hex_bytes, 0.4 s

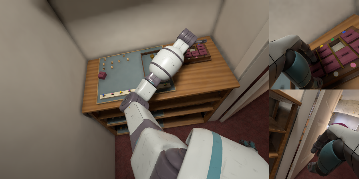R 462 980 150, 18 82 54, 57 -53 62, 30, tips 21 33 154, 30 83 155, 6 83 154. L 196 734 730, 0 100 2, 7 2 -100, 54, tips 22 -18 153, 30 -91 154, 6 -94 154. Base. Camera 1604, -15 83 53, 98 18 0

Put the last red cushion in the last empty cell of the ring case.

800800800800800800C0180080080080080080080080080059282E6397F77F68726D87FE7F88008017FE7FF7FF7F37FF800800800
